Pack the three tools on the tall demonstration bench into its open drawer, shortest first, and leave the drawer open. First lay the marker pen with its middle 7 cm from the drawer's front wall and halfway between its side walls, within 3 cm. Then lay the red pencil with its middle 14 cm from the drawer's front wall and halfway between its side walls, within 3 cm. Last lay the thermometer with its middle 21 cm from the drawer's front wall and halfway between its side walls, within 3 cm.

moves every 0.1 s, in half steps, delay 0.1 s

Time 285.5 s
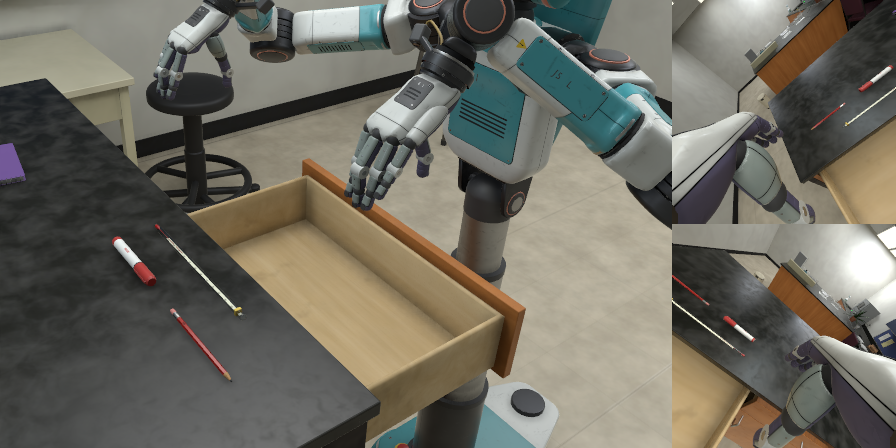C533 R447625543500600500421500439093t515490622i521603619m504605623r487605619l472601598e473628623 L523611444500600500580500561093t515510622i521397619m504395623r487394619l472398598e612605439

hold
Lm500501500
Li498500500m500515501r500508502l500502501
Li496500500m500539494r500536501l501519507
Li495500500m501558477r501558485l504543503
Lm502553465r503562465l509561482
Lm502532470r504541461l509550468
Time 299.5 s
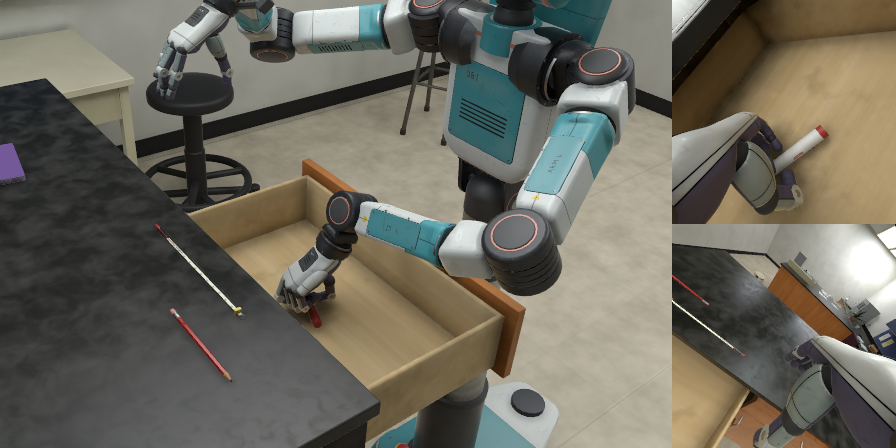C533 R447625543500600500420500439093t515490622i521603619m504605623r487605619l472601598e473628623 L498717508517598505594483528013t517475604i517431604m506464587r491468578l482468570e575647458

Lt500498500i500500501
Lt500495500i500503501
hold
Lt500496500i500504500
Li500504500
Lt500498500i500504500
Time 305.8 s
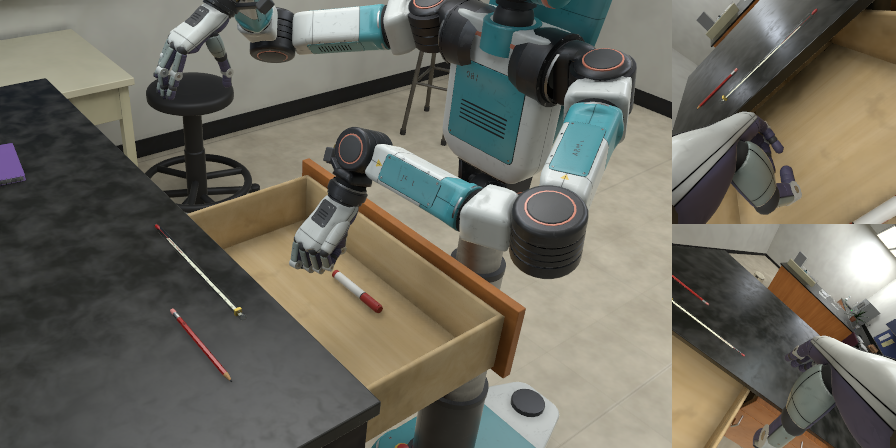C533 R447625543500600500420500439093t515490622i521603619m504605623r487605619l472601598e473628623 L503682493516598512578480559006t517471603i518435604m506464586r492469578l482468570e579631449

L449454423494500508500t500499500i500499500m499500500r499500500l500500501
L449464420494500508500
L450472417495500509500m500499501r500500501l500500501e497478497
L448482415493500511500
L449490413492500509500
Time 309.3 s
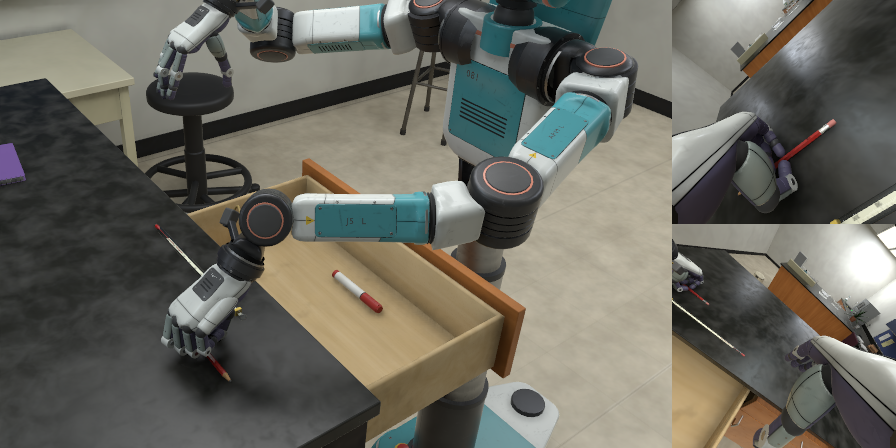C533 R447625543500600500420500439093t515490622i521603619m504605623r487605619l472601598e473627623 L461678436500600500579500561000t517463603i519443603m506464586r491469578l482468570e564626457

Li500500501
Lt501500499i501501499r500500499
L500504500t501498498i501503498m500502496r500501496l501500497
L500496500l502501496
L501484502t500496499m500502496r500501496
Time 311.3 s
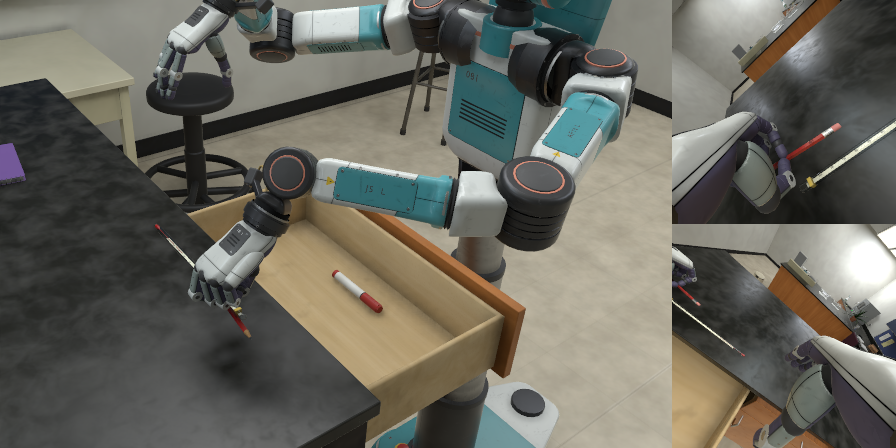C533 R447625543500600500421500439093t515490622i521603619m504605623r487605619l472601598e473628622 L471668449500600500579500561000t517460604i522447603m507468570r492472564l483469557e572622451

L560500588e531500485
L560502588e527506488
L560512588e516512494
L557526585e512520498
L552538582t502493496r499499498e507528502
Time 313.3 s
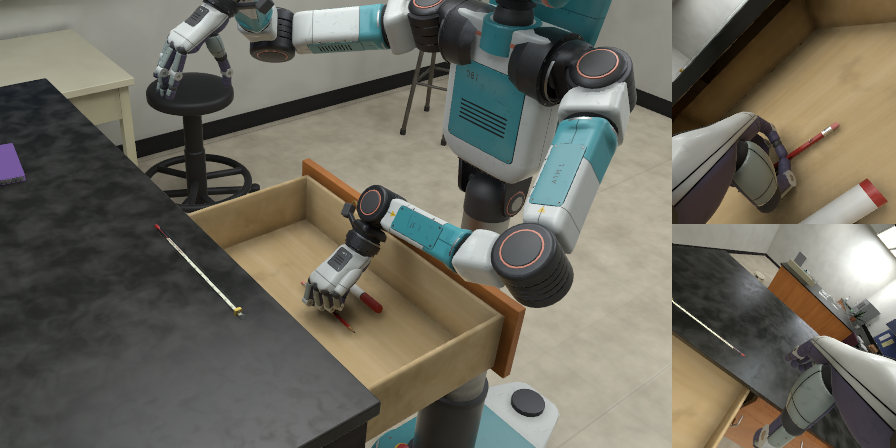C533 R447625543500600500420500439093t515490622i521603619m504605623r487605619l472601598e473628623 L507718506500600500579500561000t518460604i521446603m507468570r492471564l483469556e580653459

Li501499500r499500500l501500500
Lt500501500r500500499l501500500
Lt500502501i500499501r501500500l501500500
Lt500504501i500497501
Lt500508500i500491502m500499505r500500503l500500502
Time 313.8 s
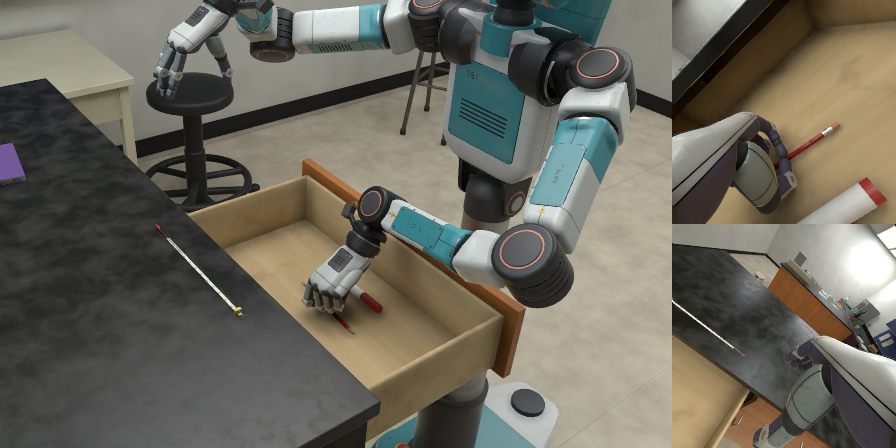C533 R447625543500600500420500439093t515490622i521603619m504605623r487605619l472601598e473628623 L507718506500600500579500561000t518462604i522445603m507468570r492471564l483469556e580653459

Lt500507501i499489502m500498510r499501505l500500508
Li498493501m500498511r499499509l500500507
Lt499500499i498498500m500497510r499499506l500499510
Li497500500m500498507r500499504
Lm500498505r500499503l500499505
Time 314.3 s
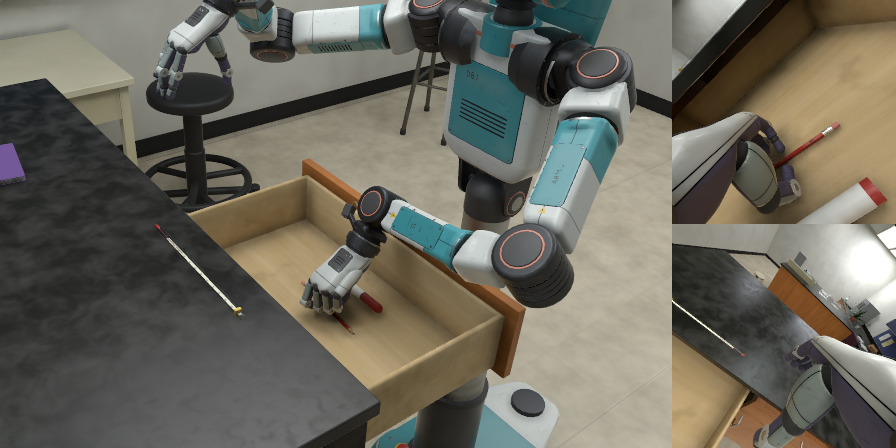C533 R447625543500600500420500439093t515490622i521603619m504605623r487605619l472601598e473628623 L507718506500600500579500561004t518469605i520436605m507465583r492471573l482469565e580653459

Lr500499503l500498504
Ll500499502
Lr499499502l500499502
Ll500500502
L501498502
L500482500i500501500
L497462500t500502501i500499500
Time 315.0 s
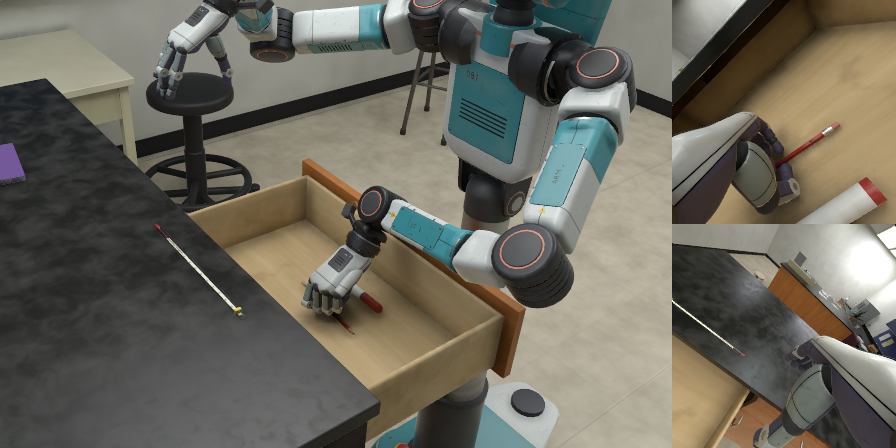C533 R447625543500600500420500439093t515490622i521603619m504605623r487605619l472601598e473628623 L507717506500600500579500561003t517468604i518436605m507464586r491469578l482468570e580653459

L485442491
L474426485t500502500e482458484
L463414481e476450483
L458410477e474448488
L454408476
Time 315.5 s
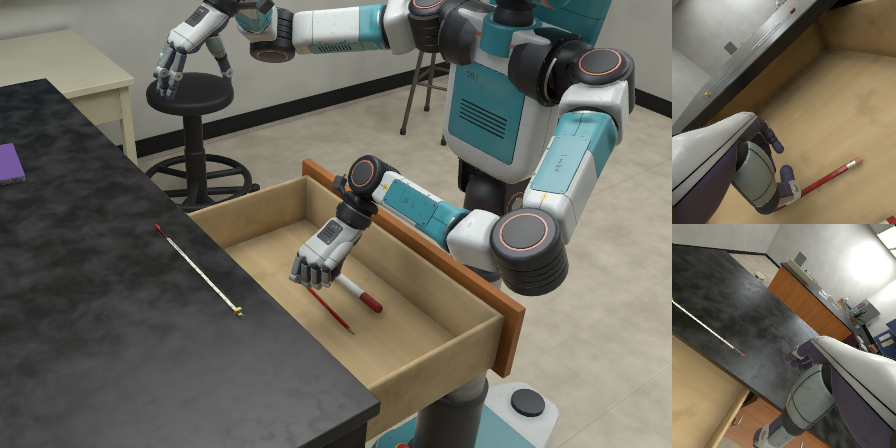C533 R447625543500600500420500439093t515490622i521603619m504605623r487605619l472601598e473628623 L501698502500600500579500561006t517470604i518435605m507464586r491469578l482468570e577645456

L451410475
L447416474
L439422470
L428434466e465454508
L420446465e462456513
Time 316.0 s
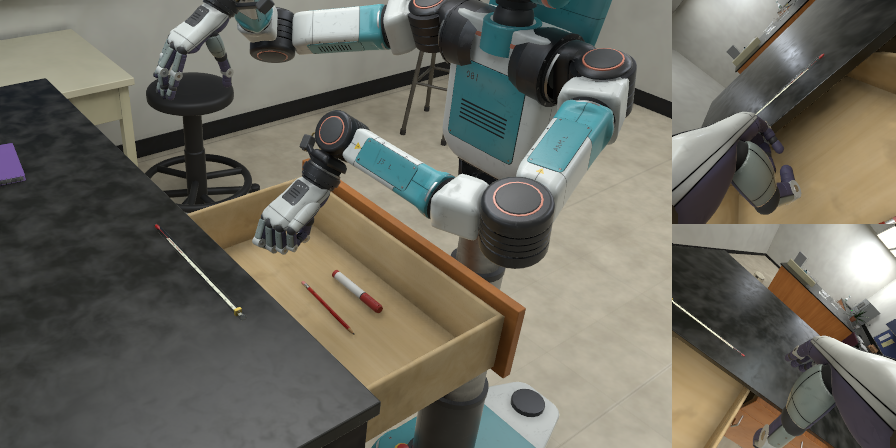C533 R447625543500600500420500439093t515490622i521603619m504605623r487605619l472601598e473628623 L485676495501600500579499561006t517470604i518435605m507464586r491469578l482468570e569633455

L411466462
L409486459
L413502455
L422510456
L443512462
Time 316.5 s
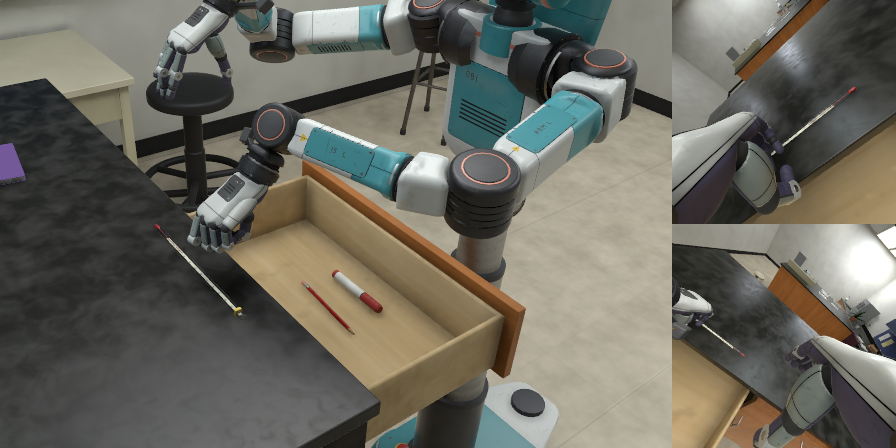C533 R447625543500600500420500439093t515490622i521603619m504605623r487605619l472601598e473628623 L461670483501600501579499561006t517470604i518435605m507464586r491469578l482468570e558626462

L463510474
L483506486
hold
L500500500
hold
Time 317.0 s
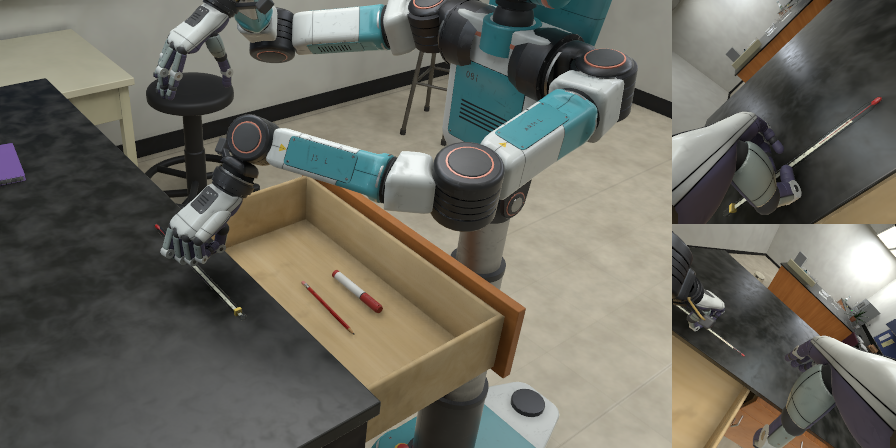C533 R447625543500600500420500439093t515490622i521603619m504605623r487605619l472601598e473628622 L454672478501600500579499561006t517470604i518435605m507464586r491469578l482468570e553626467

hold
hold
L500512500e504500499
L500526500
L498530501500502500500
L498528501
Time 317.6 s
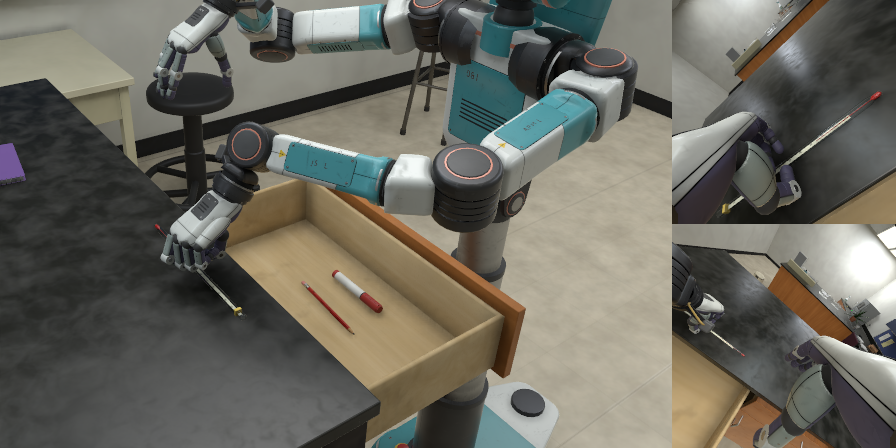C533 R447625543500600500421500439093t515490622i521603619m504605623r487605619l472601598e473627623 L454676479500600500580500561006t517470604i518435605m507464586r491469578l482468570e553627467

L501518502
hold
hold
Lt500499500i500501501
Lt500495500i500504500
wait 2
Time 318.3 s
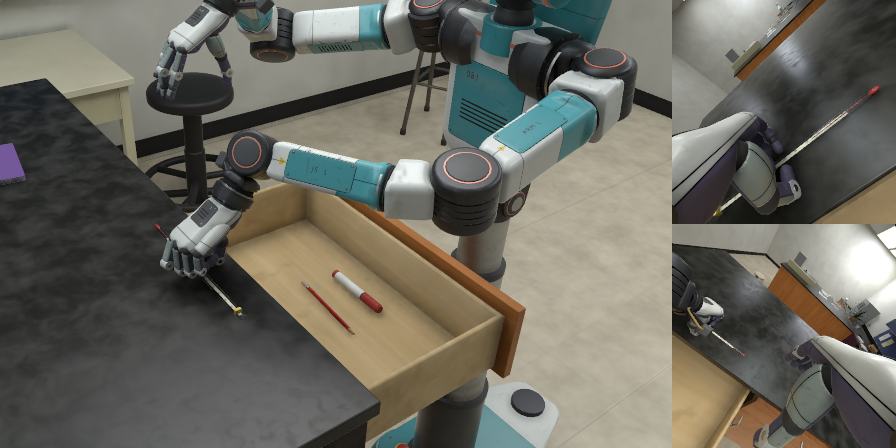C533 R447625543500600500420500439093t515490622i521603619m504605623r487605619l472601598e473628623 L453678479500600500580500560004t517469604i518436604m507464586r491469578l482468570e553628468

Lt500498500i500504500
hold
Lt500498500i500504500
Lt500497501i500504500
Lt501500500i500500501
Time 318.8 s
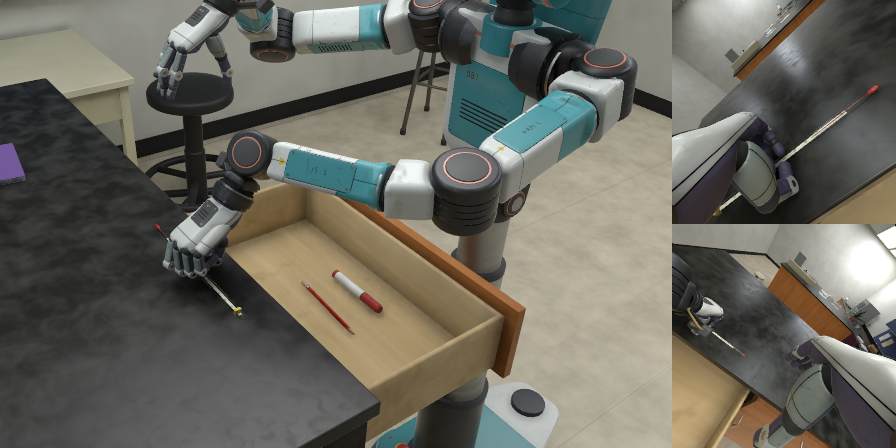C533 R447625543500600500420500439093t515490622i521603619m504605623r487605619l472601598e473628623 L454678479500600500580500560000t517465603i519441603m507464586r491469578l482468570e553629468

Lt501498499i501502499m500501498r500500497l501500498
Lt501496497i501504497m500502496r501501496l502501496
Lm500502496
L501502502t500494498i500506498m500502496r500501496l502500496
L500494500t500495498i501506498m500502496r500501496l502500496
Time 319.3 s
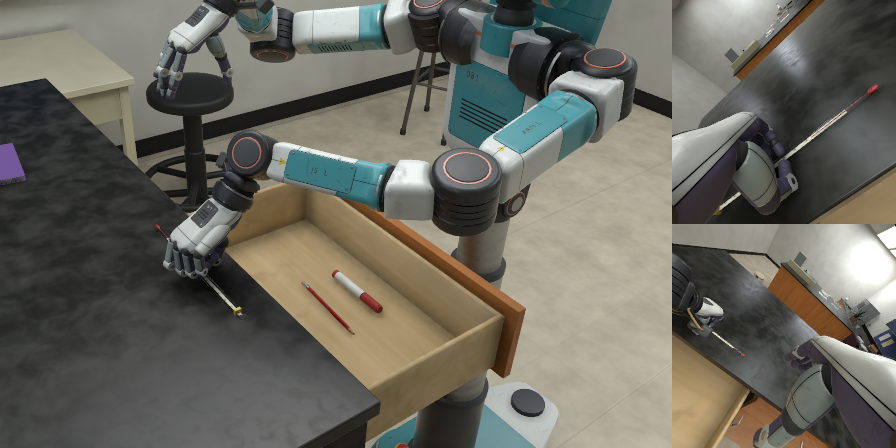C533 R447625543500600500420500439093t515490622i521603619m504605623r487605619l472601598e473628623 L454678479500600500580500560000t518463603i519442602m507465583r492470575l483469567e553629468

L502482499m500502496r500501496
L502468499m500501496r500501496l501501496
L503458500m500501496r500501496l500501496
L501458502m500501496r500501496
L500464500m500501496r500501496l500500497
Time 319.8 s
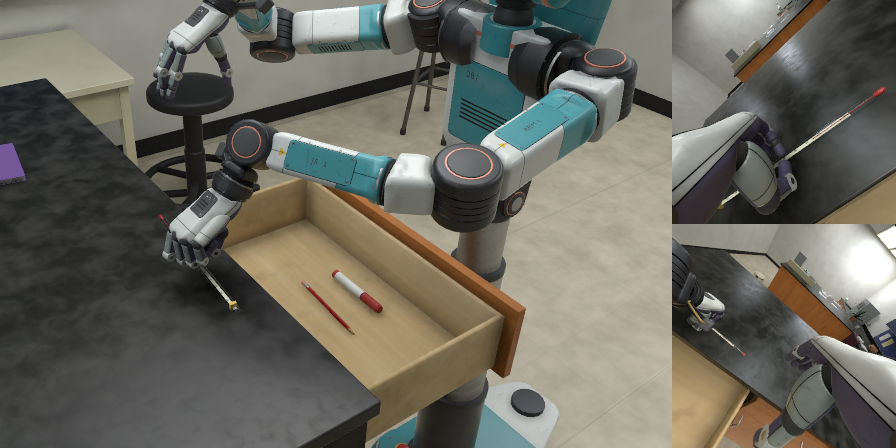C533 R447625543500600500420500439093t515490622i521603619m504605623r487605619l472601598e473628623 L454673479500600500580500560000t517463603i520443603m507467578r492471571l484470561e553626467

L500480500m500501496r500501496
hold
L501498502m500500497r500500497l500499499
hold
L503498503
L518498509m500499498r500499498e511496488
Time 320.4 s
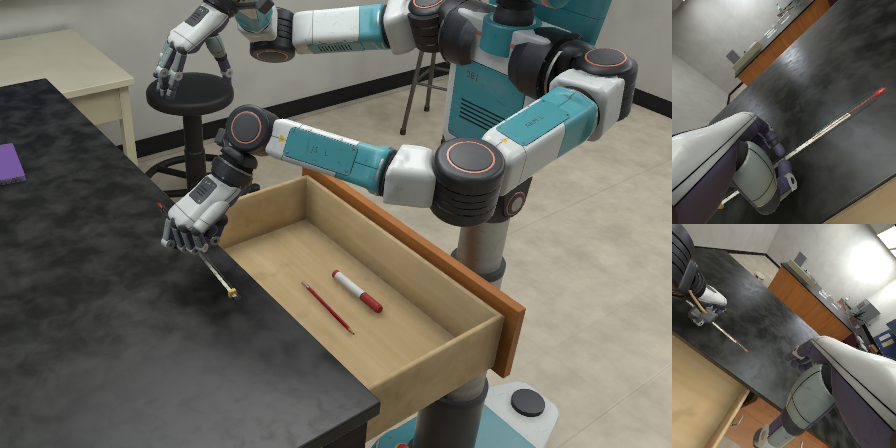C533 R447625543500600500421500439093t515490622i521603619m504605623r487605619l472601598e473628623 L454668479500600500580500560000t517463603i520442603m507468572r492472566l483469557e553624467

L537498516e521498478
L563500529e533502468
L583504541
L594514545
L594530545
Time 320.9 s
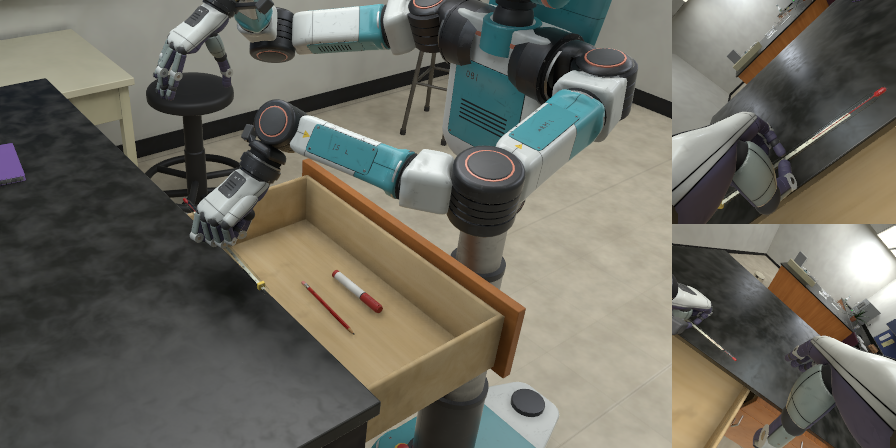C533 R447625543500600500420500439093t515490622i521603619m504605623r487605619l472601598e473628623 L466668485500600500580500560000t517463603i520442603m507468570r492471565l483469557e560625460

L584552539
L572572531e535538486
L556588521e532544495
L541598515e527550501
L529604510e522552508
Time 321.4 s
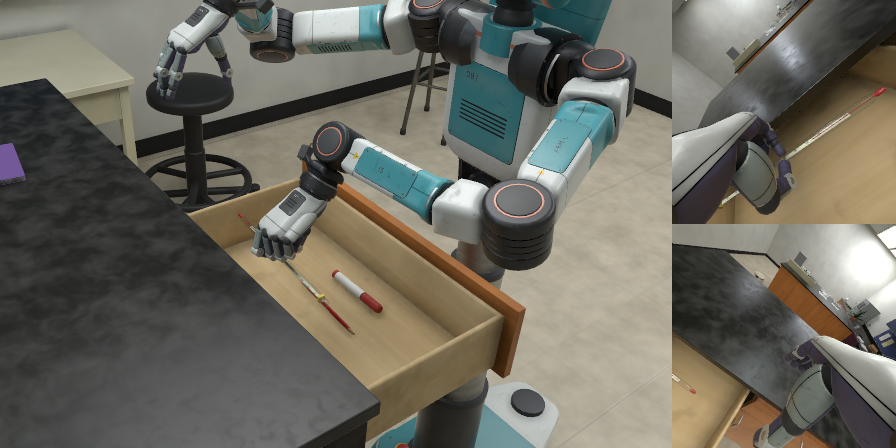C533 R447625543500600500421500439093t515490622i521603619m504605623r487605619l472601598e473628623 L487684494500600500580500560000t517463603i520442603m507468570r492471565l483469557e571635455

L521604503e519550510
L514588501e515542511
L511572501e512534511
L507552502e508524509
L506538501e504516507
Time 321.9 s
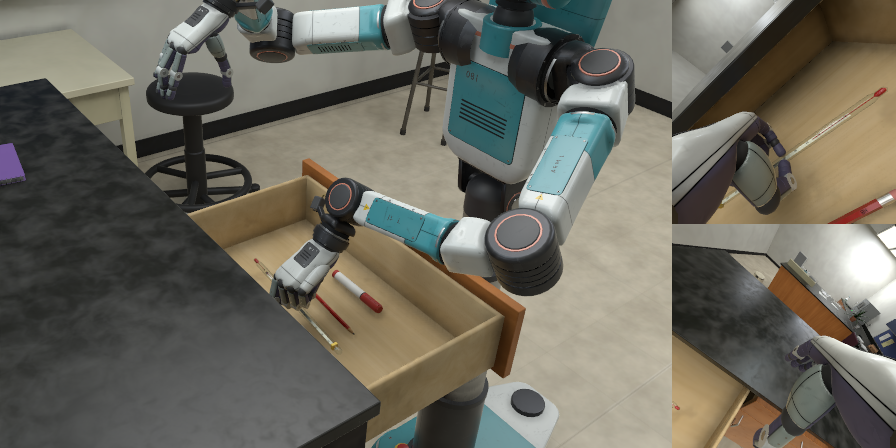C533 R447625543500600500420500439093t515490622i521603619m504605623r487605619l472601598e473628623 L492708495500600500580499560000t517463603i520442603m507468570r492471565l483469557e576647458

L503530500
L500526500t501497498i501505497
L500516500t500499499i500502499
Lt500501500i500499500r500500501
Lr500500501
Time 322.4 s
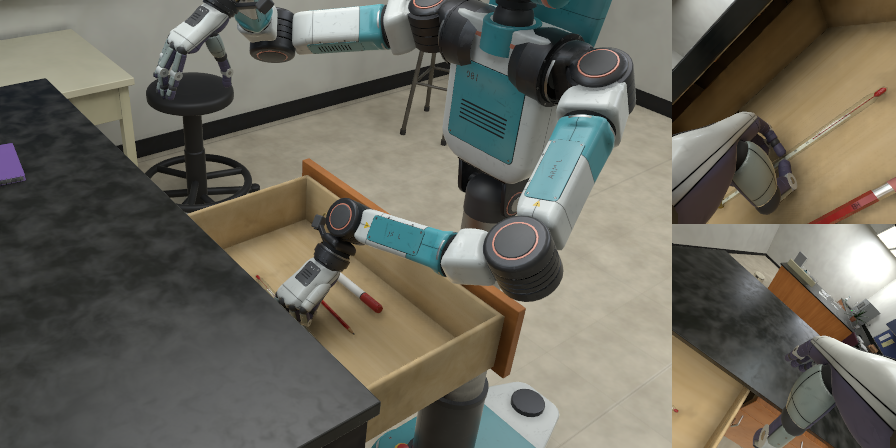C533 R447625543500600500421500439093t515490622i521603619m504605623r487605619l472601598e473628623 L493718495500600500580500560000t518463604i520442604m507468570r492471565l483469557e576651459

Lt500501500i500499500r500500499
Lt500502500r500500499
Lt500504500i500497500
Lt500506501i499494501m500500505r500500503l500500503
Lt500504500i499495501m500499510r499499507l500500504
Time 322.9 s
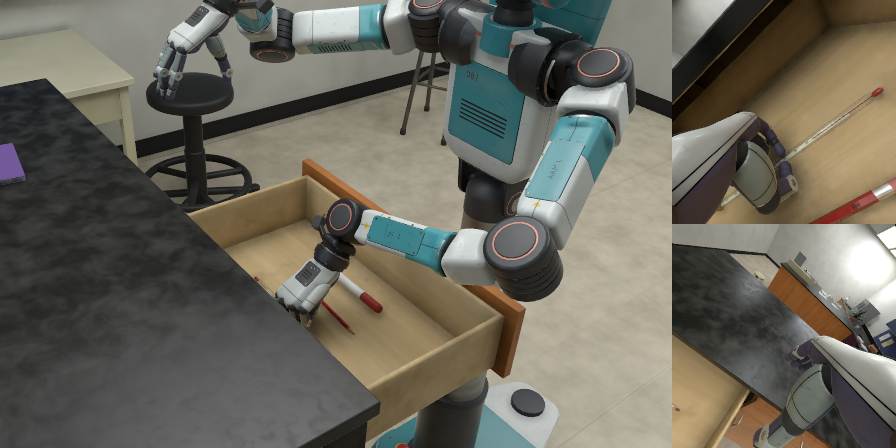C533 R447625543500600500420500439093t515490622i521603619m504605623r487605619l472601598e473628623 L493718495500600500580500560000t518465604i519440604m507468570r492471565l483469557e576651459

Lm500498512r499499505l499500509
Li499500500m500498510l500500505
Lm499497508r500498506l500499508
Lm500499503r500498506l500499506
Lm500499503r500499504l500499506
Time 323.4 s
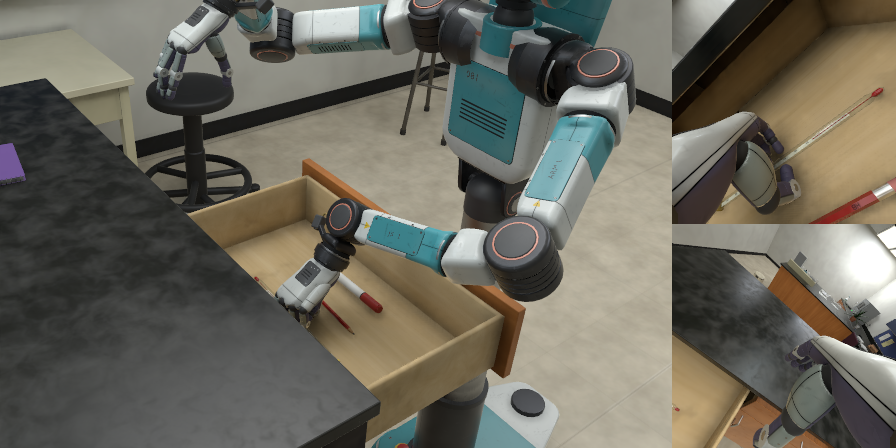C533 R447625543500600500420500439093t515490622i521603619m504605623r487605619l472601598e473628623 L493718495500600500580500560004t518469604i518436605m507466583r492470572l482469564e576651459

Lm500499502r500500502l500499502
L501496502l500499502
L501482502
L500464500
L499442498
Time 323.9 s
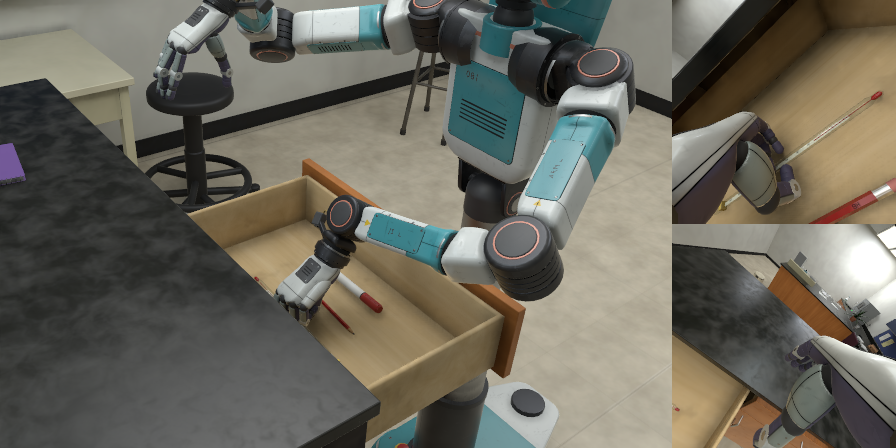C533 R447625543500600500420500439093t515490622i521603619m504605623r487605619l472601598e473628623 L493715496500600500580500560005t518469604i518436605m506464586r492469578l482468570e576650459

L497422497e493464485
L496408495e490454482
L495400497500498500500e489450483
L495398497e487448485
L493398495
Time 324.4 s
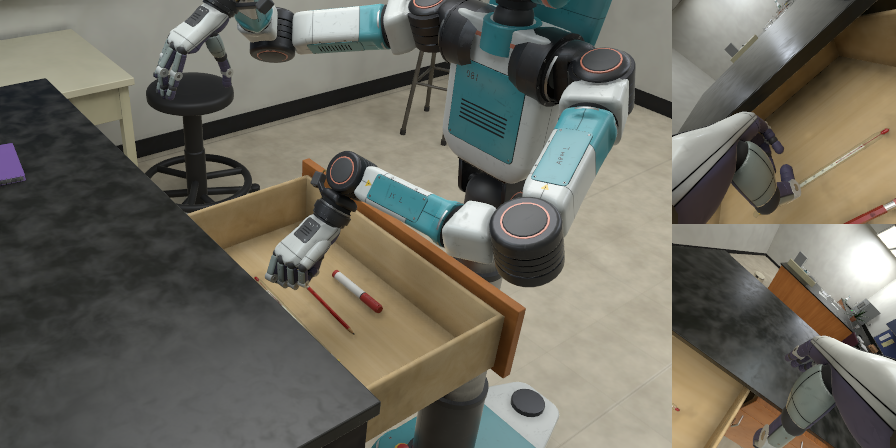C533 R447625543500600500421500439093t515490622i521603619m504605623r487605619l472601598e473628623 L492692495500600500579500561005t518469604i518436605m506464586r492469578l482468570e575640455

L496402495
L495408497
L496430498
L497456500
L500478500
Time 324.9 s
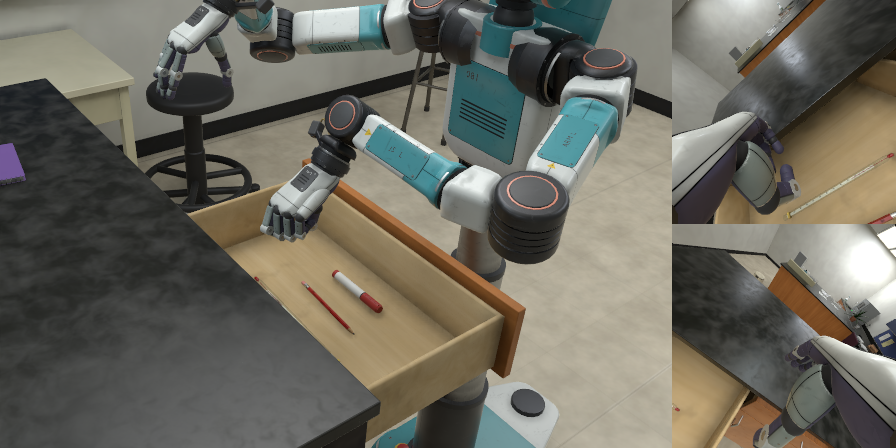C533 R447625543500600500420500439093t515490622i521603619m504605623r487605619l472601598e473628623 L491670494500600500579500561005t518469604i518436605m506464586r492469578l482468570e572628452

hold
L502498499
L500498500
hold
hold
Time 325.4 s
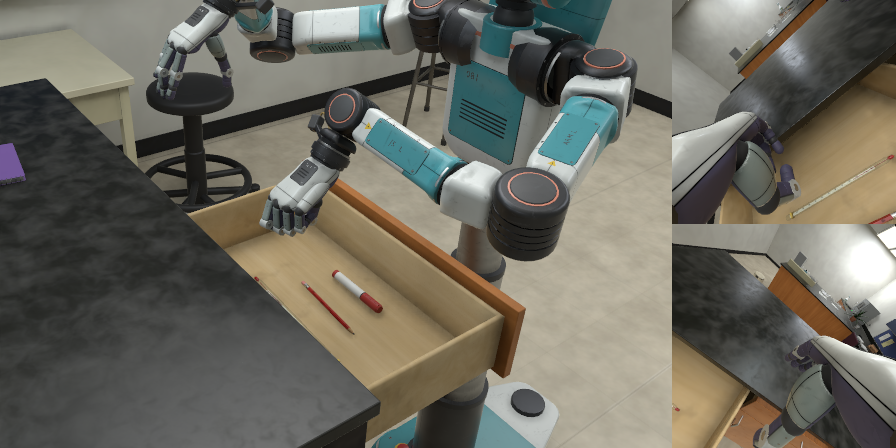C533 R447625543500600500420500439093t515490622i521603619m504605623r487605619l472601598e473628623 L490667493500600500579500561005t518469604i518436605m506464586r492469578l482468570e571627452

hold
hold
hold
hold
hold
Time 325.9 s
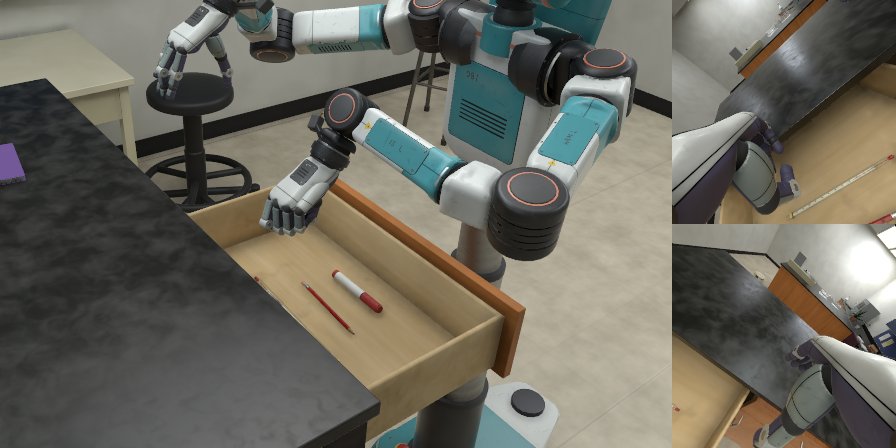C533 R447625543500600500420500439093t515490622i521603619m504605623r487605619l472601598e473628623 L490667493500600500579500561005t518469604i518436605m506464586r492469578l482468570e571627452

done
